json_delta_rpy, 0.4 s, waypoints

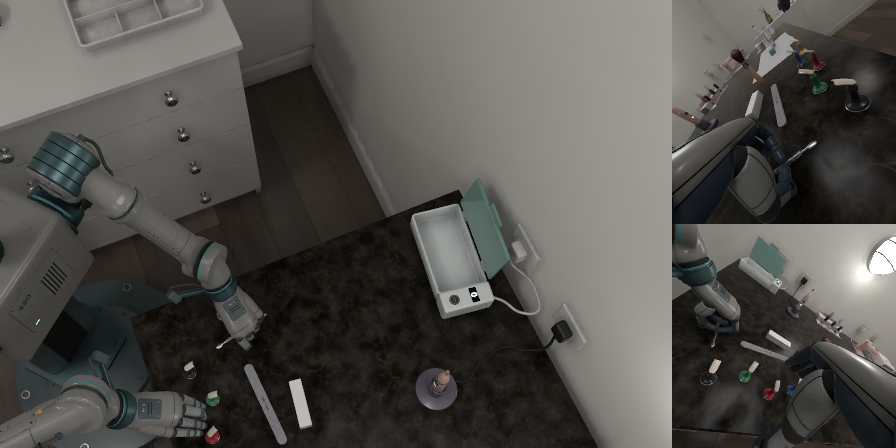R 457 -90 134, 0 0 -100, 88 47 0, 93, tips 15 -10 122, 21 103 119, 4 105 123, -13 105 119, -28 102 98. L 470 121 -3, 0 0 -100, -89 47 0, 0, tips 18 -38 103, 20 -55 103, 6 -33 76, -8 -29 69, -17 -31 61. Camera 817 -178 1571, -16 36 -92, 90 43 1

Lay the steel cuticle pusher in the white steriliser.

{"right": {"position": {"x": 0.6, "y": -0.1, "z": 0.2}, "thumb": {"thumb_x": 0.0, "thumb_y": 0.1, "thumb_z": 0.0}}, "left": {"position": {"x": -0.9, "y": 0.1, "z": 22.8}, "rotation": {"roll": -0.3, "pitch": 0.0, "yaw": 0.6}, "thumb": {"thumb_x": 0.5, "thumb_y": -2.3, "thumb_z": -1.5}, "index": {"index_x": 0.4, "index_y": 2.8, "index_z": -1.5}, "middle": {"middle_x": 0.0, "middle_y": 0.0, "middle_z": -0.3}, "ring": {"ring_x": -0.2, "ring_y": 0.1, "ring_z": -1.3}, "little": {"little_x": 0.8, "little_y": -0.2, "little_z": 0.4}}}
